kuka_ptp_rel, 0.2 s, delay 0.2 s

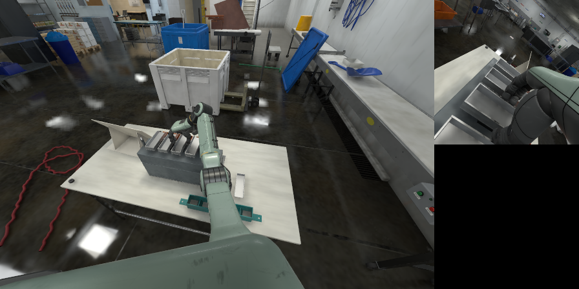R joints -89 55 55 40 -91 -61, -57 728 283, -10 5 -99, -92 38 11, 60, tips 19 17 148, 31 96 150, 8 96 149, -14 48 80. Torso joints 659. Base. Head 80 45. Camera 44 80 881, 12 70 -71, 98 -17 0

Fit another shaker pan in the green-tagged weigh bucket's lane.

PTP_REL {A1 0.10, A2 1.15, A3 1.05, A4 0.10, A5 -1.75, A6 1.34}
GRIP(74.2)
SET_thumb({thumb_x -0.6, thumb_y -2.7, thumb_z 0.0})
SET_index({index_x 0.0, index_y 1.4, index_z 0.0})
SET_middle({middle_x -0.1, middle_y 1.6, middle_z 0.7})
